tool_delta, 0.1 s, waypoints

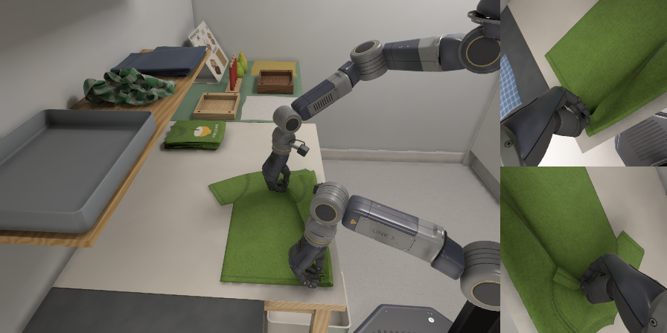R 102 673 840, 43 88 21, -79 47 -38, 0, tips 11 48 120, 17 58 125, 3 59 125, -12 52 122, -28 55 109. L 149 675 508, 47 88 -5, 88 -48 -8, 0, tips 17 -44 123, 22 -58 126, 5 -55 124, -12 -51 122, -28 -53 109. Base. Camera 1505, -1 57 82, 100 2 0

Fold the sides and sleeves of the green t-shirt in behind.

R501499502496500500500t509526484i502481492m502488495r500501500l501502500 L500499500504500500500t503468481i497523490m500508496r500500500l500499500 B499500500
